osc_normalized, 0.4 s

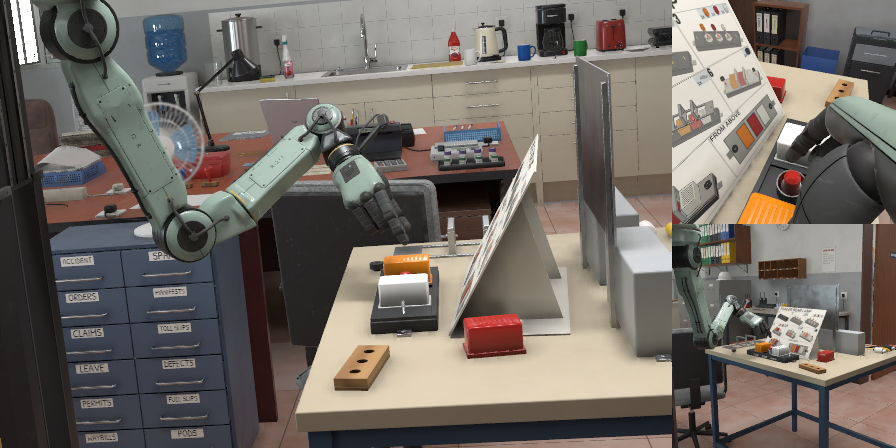R 603 95 126, 52 -1 -85, -2 -100 0, 60, tips 20 2 149, 19 110 150, 8 53 87, -13 49 78. Base. Camera 656 -1916 557, -8 98 -20, 99 7 -9

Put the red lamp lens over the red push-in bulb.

[0.072, -0.433, 0.314, 0.000, 0.000, 0.000, -0.25, 0.000, -0.029, 0.000, 0.000, 0.023, 0.000, 0.000, 0.000, 0.000, 0.000, 0.000, 0.006, 0.000, 0.000, 0.000]
